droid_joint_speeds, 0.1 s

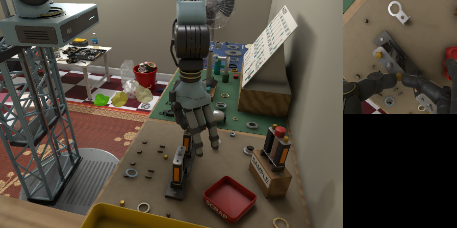R joints -15 65 -54 111 74 49 -31, 609 -264 884, 0 0 -100, 63 -78 0, 7, tips 0 -17 158, 30 96 176, 0 13 160, -30 100 174. Torso joints 621. Base. Camera 635 -916 1359, -10 84 -54, 99 12 0

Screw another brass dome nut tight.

[0.11, -0.13, 0.19, -0.02, -0.19, -0.19, -1.47, 0.93, 0.000, -0.017, -0.001, 0.000, 0.000, 0.000, 0.000, 0.015, -0.001, 0.000, 0.000, 0.000, 0.002, 0.000, 0.000, 0.00]
